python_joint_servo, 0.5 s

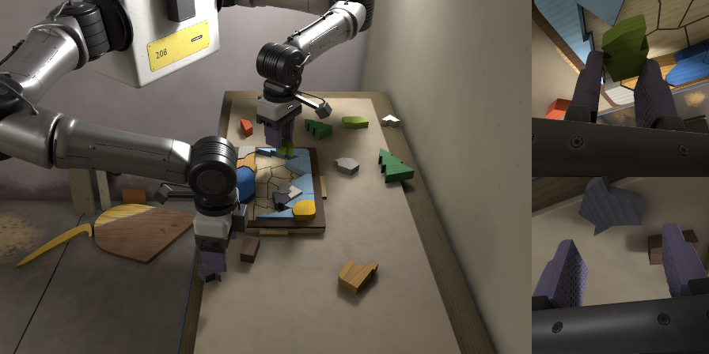R joints 96 59 -109 99 -89 75 13, 522 -361 74, 0 0 -100, -46 89 0, 66. L joints 90 11 -95 104 89 -85 91, 427 -52 105, 0 0 -100, -3 -100 0, 30. Torso joints 414. Base. Camera 915 -759 653, -47 64 -61, 80 60 0
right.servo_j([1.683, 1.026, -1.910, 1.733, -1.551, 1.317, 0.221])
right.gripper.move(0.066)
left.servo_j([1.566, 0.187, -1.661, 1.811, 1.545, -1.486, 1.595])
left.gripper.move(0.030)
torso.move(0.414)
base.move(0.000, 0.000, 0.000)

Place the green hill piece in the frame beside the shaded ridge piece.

right.servo_j([1.691, 1.032, -1.910, 1.731, -1.556, 1.325, 0.239])
left.servo_j([1.554, -0.126, -1.661, 1.382, 1.567, -1.473, 1.608])
left.gripper.move(0.024)
torso.move(0.410)
